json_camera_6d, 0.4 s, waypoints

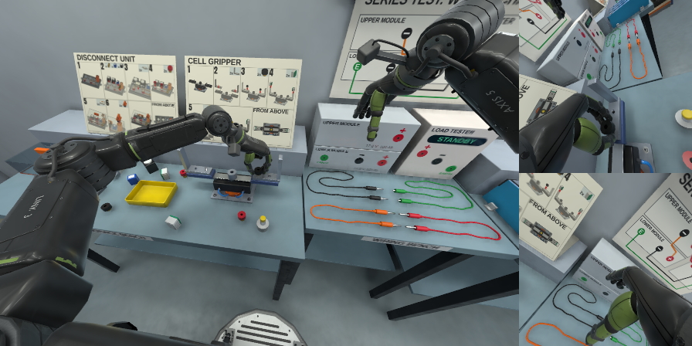R 275 -128 454, 0 72 70, 15 -69 71, 96, tips 15 -12 123, 21 106 124, 4 106 125, -13 107 122, -28 104 102. L -5 -9 592, 0 71 70, -94 23 -23, 21, tips 15 -28 125, 24 -65 126, 6 -64 126, -10 -43 56, -22 -42 51. Base. Camera 527, 0 -72 -70
{"right": {"position": [0.275, -0.128, 0.454], "rotation": [-0.989, -0.101, 0.104, 0.145, -0.688, 0.711], "gripper": 0.096, "thumb": [0.015, -0.012, 0.123], "index": [0.021, 0.106, 0.124], "middle": [0.004, 0.106, 0.125], "ring": [-0.013, 0.107, 0.122], "little": [-0.028, 0.104, 0.102]}, "left": {"position": [-0.005, -0.009, 0.592], "rotation": [0.331, 0.662, -0.672, -0.943, 0.235, -0.234], "gripper": 0.021, "thumb": [0.015, -0.028, 0.125], "index": [0.024, -0.065, 0.126], "middle": [0.006, -0.064, 0.126], "ring": [-0.010, -0.043, 0.056], "little": [-0.022, -0.042, 0.051]}, "base": [0.000, 0.000, 0.000]}

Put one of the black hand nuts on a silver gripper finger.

{"right": {"position": [0.275, -0.128, 0.454], "rotation": [-0.989, -0.101, 0.104, 0.145, -0.688, 0.711], "gripper": 0.096, "thumb": [0.015, -0.012, 0.123], "index": [0.021, 0.106, 0.124], "middle": [0.004, 0.106, 0.125], "ring": [-0.013, 0.107, 0.122], "little": [-0.028, 0.104, 0.102]}, "left": {"position": [-0.005, -0.010, 0.592], "rotation": [-0.402, 0.645, -0.650, -0.915, -0.278, 0.291], "gripper": 0.005, "thumb": [0.016, -0.041, 0.122], "index": [0.023, -0.056, 0.124], "middle": [0.006, -0.059, 0.123], "ring": [-0.010, -0.041, 0.060], "little": [-0.021, -0.040, 0.055]}, "base": [0.000, 0.000, 0.000]}
